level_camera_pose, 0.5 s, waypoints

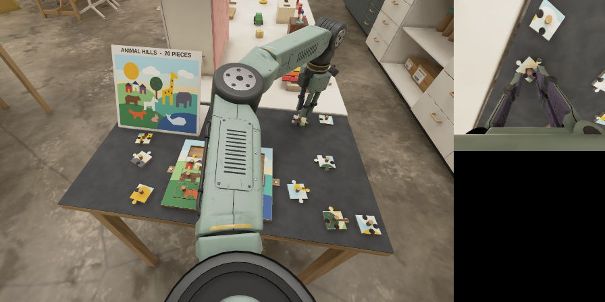R 269 467 605, 0 100 0, 35 0 -94, 26. Base. Camera 529, 0 75 66, 100 0 0
R567617401500600500535500406026 B500500500

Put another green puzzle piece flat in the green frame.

R567625402
